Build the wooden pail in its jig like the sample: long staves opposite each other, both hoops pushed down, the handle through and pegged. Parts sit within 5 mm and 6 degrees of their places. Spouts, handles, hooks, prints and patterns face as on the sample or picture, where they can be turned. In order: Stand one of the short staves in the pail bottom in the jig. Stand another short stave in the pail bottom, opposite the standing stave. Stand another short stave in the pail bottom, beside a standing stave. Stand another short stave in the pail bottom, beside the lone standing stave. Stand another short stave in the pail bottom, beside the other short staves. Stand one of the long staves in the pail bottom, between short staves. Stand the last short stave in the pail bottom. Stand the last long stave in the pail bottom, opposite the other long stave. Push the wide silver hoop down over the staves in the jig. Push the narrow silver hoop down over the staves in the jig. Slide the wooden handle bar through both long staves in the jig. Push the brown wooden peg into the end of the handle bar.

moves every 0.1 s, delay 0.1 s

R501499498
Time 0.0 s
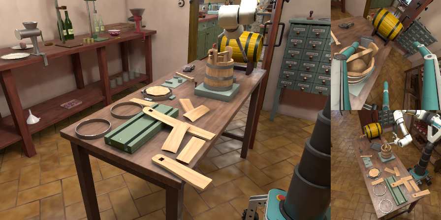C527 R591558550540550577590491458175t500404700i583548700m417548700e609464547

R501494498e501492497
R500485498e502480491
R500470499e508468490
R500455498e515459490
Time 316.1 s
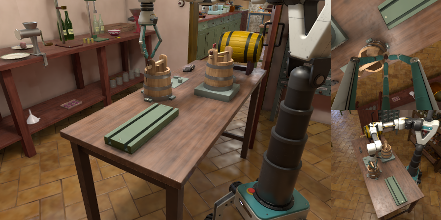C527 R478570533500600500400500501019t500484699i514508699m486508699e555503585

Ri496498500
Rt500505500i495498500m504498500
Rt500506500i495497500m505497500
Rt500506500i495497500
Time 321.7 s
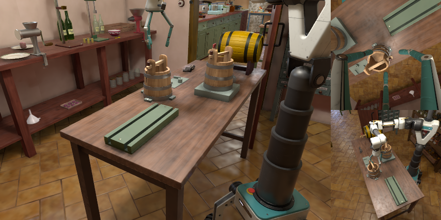C527 R488555527500600501400500501091t500448699i544526700m455526699e556499586

done
